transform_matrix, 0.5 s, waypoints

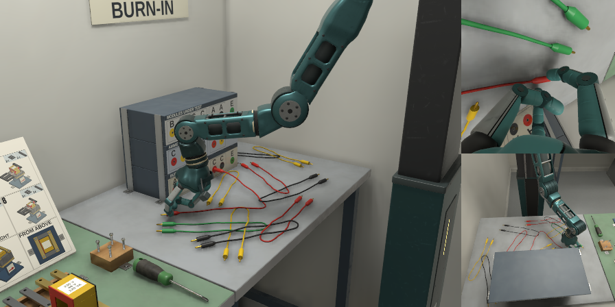R 469 231 864, 40 22 -89, 78 42 45, 36, tips 0 30 107, 21 12 148, -21 12 148. Base. Camera -317 1080 1441, 54 -77 -34, -82 -58 -1
matrix: -0.476 0.784 0.398 0.469 0.879 0.424 0.217 0.231 0.001 0.453 -0.892 0.864; gripper: 0.036; thumb: 0.000 0.030 0.107; index: 0.021 0.012 0.148; middle: -0.021 0.012 0.148
base: 0.000 0.000 0.000

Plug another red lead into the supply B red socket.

matrix: -0.475 0.783 0.402 0.469 0.880 0.425 0.211 0.230 -0.006 0.454 -0.891 0.864; gripper: 0.031; index: 0.017 0.010 0.152; middle: -0.018 0.010 0.152
base: 0.000 0.000 -0.001
